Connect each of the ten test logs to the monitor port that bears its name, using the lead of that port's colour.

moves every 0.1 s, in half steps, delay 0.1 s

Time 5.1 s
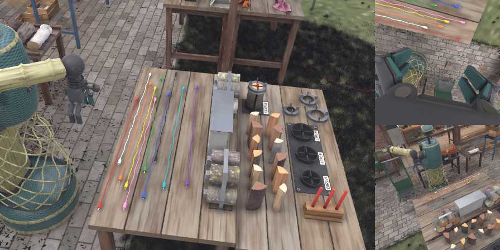C542 R404740532501600500483500401112e295686481

hold
B502500503
B507500511
R503500503 B513500521
B520501532
B526501543
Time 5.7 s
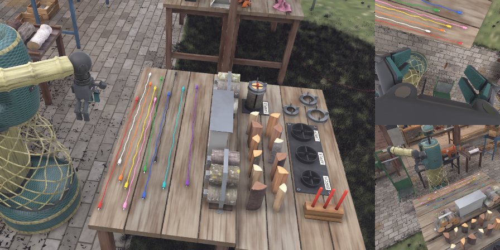C542 R415740541501600500489500401112e310686483

R506502505 B532501550
B537502558
B542503567
B545503572
R503500505 B548503574
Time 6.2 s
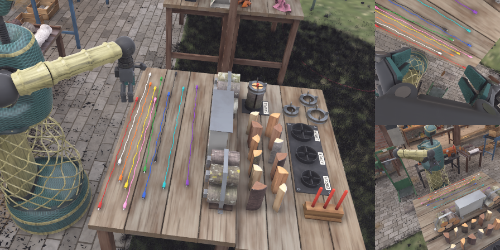C542 R455741579501600500512500401112e365686499

B549504577
B550504579
B550504578
B549504576
B546503573
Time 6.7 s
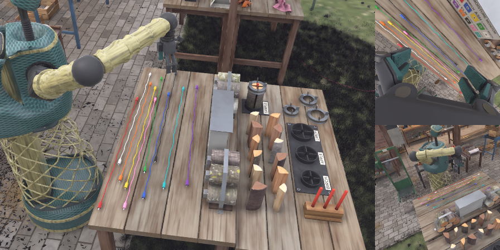C542 R492741640501600500541500409112e429686537

B543503567
B540503562
B535502554
B529502545
R494496495 B523501536
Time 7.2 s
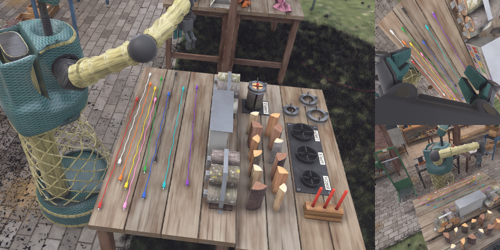C542 R506741692501600500560500420112e468686577

B517501525
B510501516
R498498496 B503501506
B500501494
B500501482
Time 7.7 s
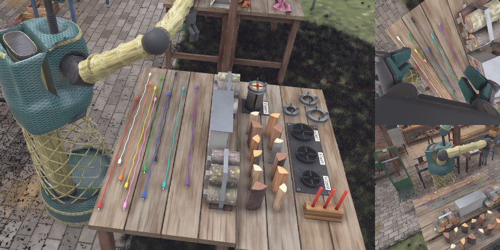C542 R508740701501600500563500423112e475686585

B500501470
R501502499 B499501458
B499501447
R497496495 B500501438
R497498497 B500501431
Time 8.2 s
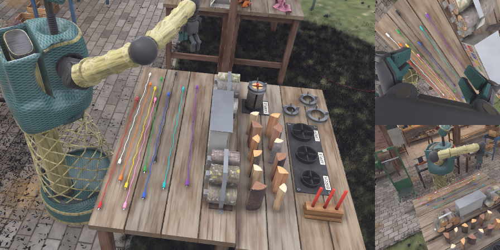C542 R512740669501600500549500413112e460686561

B500501426
B500501424
B501501423
R499498501 B501501424
B501501427
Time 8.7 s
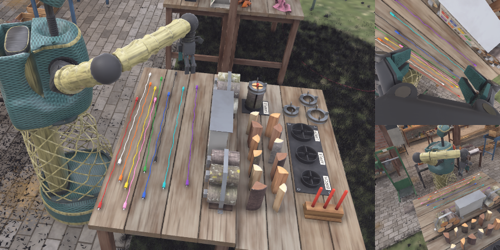C542 R507741617501600500523500403112e426686528

B500501434
B500501442
R499498504 B501501451
B501501461
R503500505 B501501473
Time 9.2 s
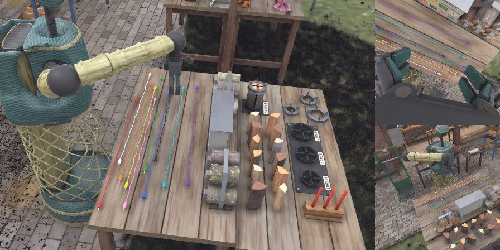C542 R495740581501600500502500400112e397686510

R502500504 B501501486
R503500505
hold
hold
hold
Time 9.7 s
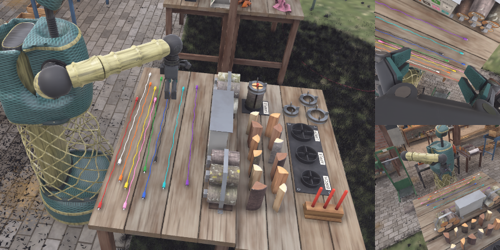C542 R493741578501600500500500400112e393686509

hold
hold
R501498517500502494500 B500500500
R501494535499504486500
R501490562499508475500
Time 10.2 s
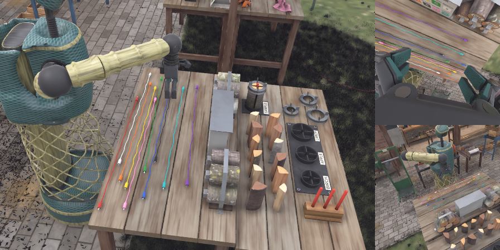C542 R493740581506600499498500400112e393685510

R503486586498510463500e488470519
R504484603496512456500e489460530
R503484610496514453500e491446546
R503486599496512459500e493442553
R502486582497510465500e497448551
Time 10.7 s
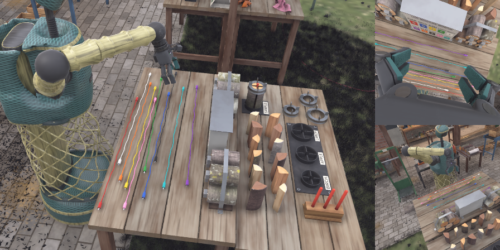C542 R494737606541591494487499401112e390672520

R502490558497506476500e502466540
R502494537499502486500e510488519
R502498518501502493500e510502504
Re505504497
R499500501
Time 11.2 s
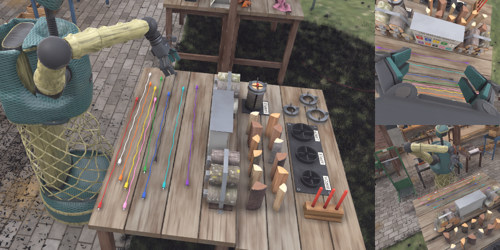C542 R494735615552585491483500401112e392668526

hold
hold
hold
R505512512500498500460
R512526529499494501460
R521548554500484506460e551506527
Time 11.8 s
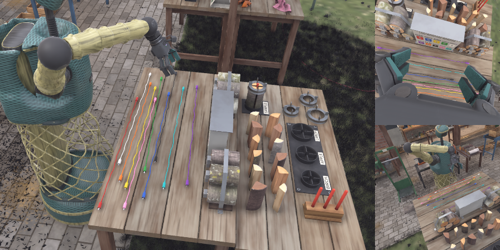C542 R495737617552585492484500401107e395667528

R527564575500474508460e571516529
R532578585501464511460e585526531
R534582592501456514472e595536534
R535584596501452514500e600544538
R535586596499452516500e600550544
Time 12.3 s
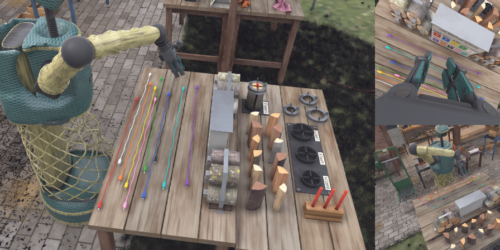C542 R502756639543590506515499401031e418675538

R535586596498452514500e602554551
R535586596496452513500e602560557
R534586594495452512500e599564564
R534586594494452513500e595570571
R534586594492452512500e591572578
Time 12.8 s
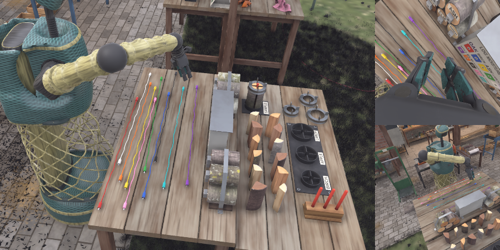C542 R511779664525595516556500417031e444691556

R534586594491450510500e587576586
R534586594489452509500e580578593
R537586594491452508500
R535586593489452506500
R535586593488452505500e556580612
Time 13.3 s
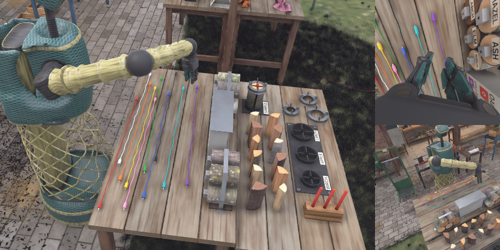C542 R520803690508599514586500450031e464711582

R532588590488454505500e549586613
R532590585486456504500e538584614
R528586568489464501500
R518578549493474499500
R510560525496484499500
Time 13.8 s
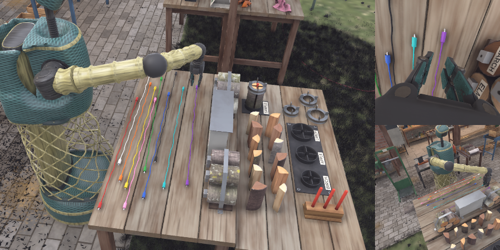C542 R528826711500600504599501486031e473732610

R503540508
R501520501
Re501508496
hold
hold
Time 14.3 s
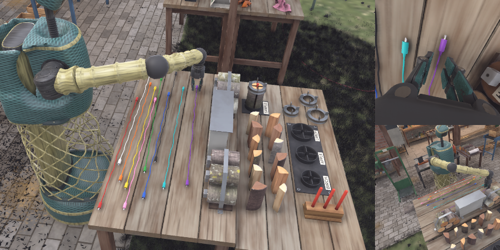C542 R528834714500600502600500490031e474736612

R503512500500496500490
R503526500500494500500
R501530501500494500500
R501524501
R500516500
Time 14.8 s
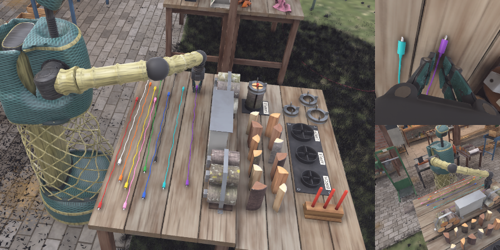C542 R529839714500600502600500494021e474739613

R500510500
R500506500
R500504500
R500506500500500500480
hold
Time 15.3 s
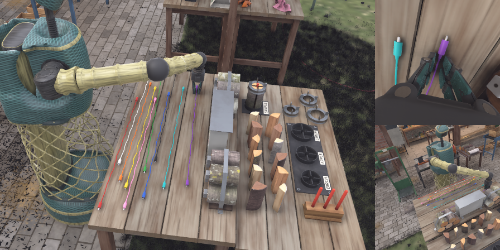C542 R529841714500600502600500494020e474740614

hold
hold
hold
hold
R500486500500502500500
R501464499500504500500e497480492
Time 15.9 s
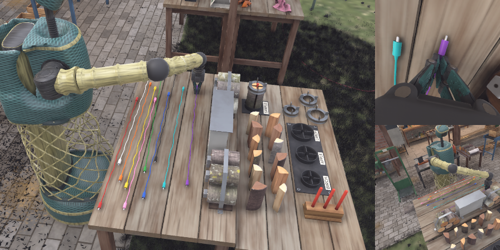C542 R529841714500600502600500494006e474739614

R501432493500518500500e494460486
R498414485500534500500e489444477
R494412462500546500500e485434460
R491424435499554501500e481430440
R488446409499558501500e479436422
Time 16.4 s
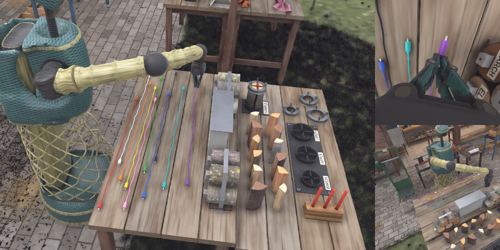C542 R529822708502600502594499466006e471724605

R485468393499560501500e475444414
R485486388500560503500e474454412
R485494388500560503500e472460414
R485500388499560501500e470464417
R484502386499562501500e467464423
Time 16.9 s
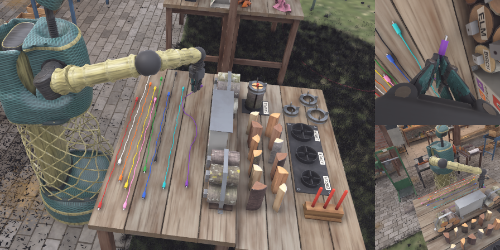C542 R525816679502600502562500421006e464711581

R486502386499562501500e465468426
R489508389499560501500e466474430
R494522396499558501500e473484441
R502536405497554500500e480494453
R512552433499542499500
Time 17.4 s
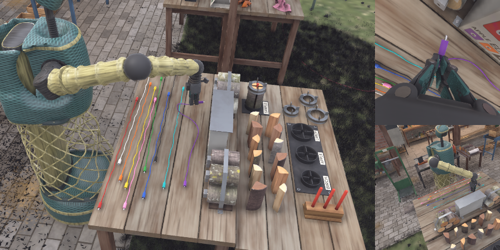C542 R523819649502600501510500400006e457706563

R518560462500530500500
R516552485500516500500
R512536495
R507514501499500499500
hold
